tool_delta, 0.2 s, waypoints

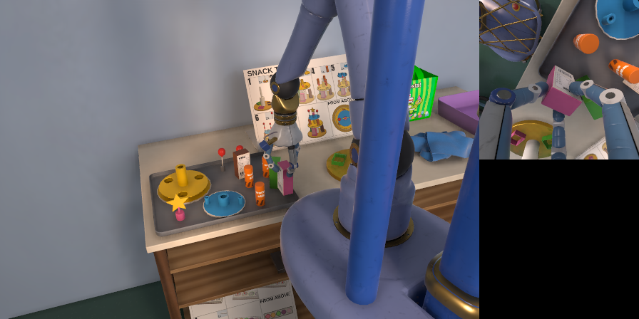R 87 601 925, 0 100 1, -31 -1 95, 33, tips 0 -25 146, 21 12 146, -21 12 146. Base. Camera 711, -4 52 85, 100 7 0

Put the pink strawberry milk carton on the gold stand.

R459494486501499533485t500508497i488492495m513494494 B500500500
